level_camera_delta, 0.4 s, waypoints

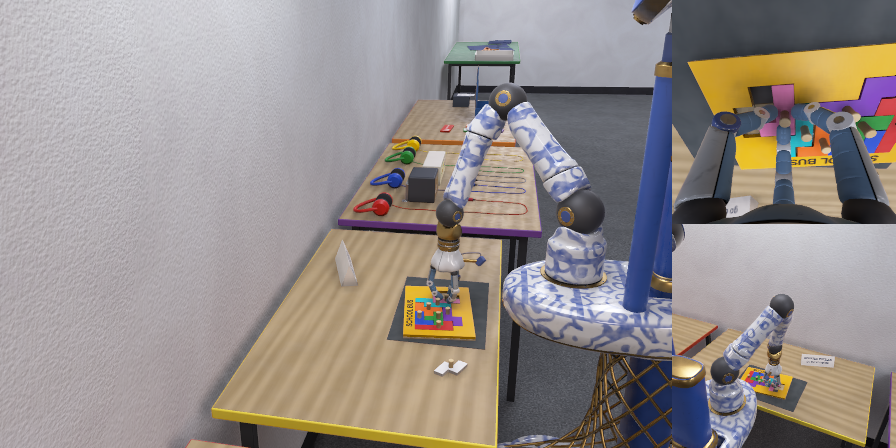R 288 869 1654, 0 100 0, -66 0 -75, 19, tips 0 -17 146, 16 9 146, -15 8 146. Base. Camera 899, -1 36 93, 100 3 0

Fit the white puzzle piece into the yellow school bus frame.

R500491500500500500505t500499500i501501500m497502500 B500500500
